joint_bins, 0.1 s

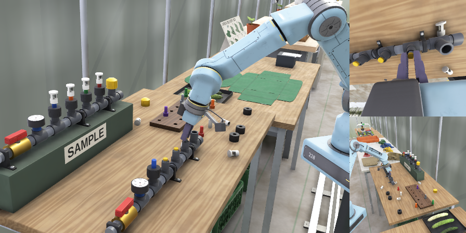R joints -17 44 -32 93 10 43 13, 653 -70 93, 20 -18 -96, -71 -71 -2, 12. Torso joints 511. Base. Camera 1078 882 571, -35 -86 -37, -93 36 5

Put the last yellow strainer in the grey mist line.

128 128 128 128 128 128 128 33 128 128 128 128
